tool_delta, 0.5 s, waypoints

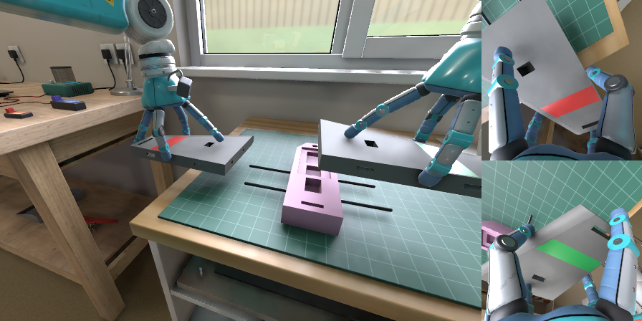R 227 115 227, -14 99 2, -55 -6 -84, 101, tips 0 -59 123, 86 0 116, 0 56 123, -86 0 116. L -128 161 379, 12 99 -8, -8 -7 -99, 93, tips 0 54 123, 88 0 115, 0 -52 123, -88 0 115. Base. Head 2 28. Camera 231, 0 46 89, 100 0 0

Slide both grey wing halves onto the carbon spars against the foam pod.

R610442496500501500484t500504500i500500500m500494500r500500500 L501496522500500501485t500497500i500500500m500504500r498500498 B500500500
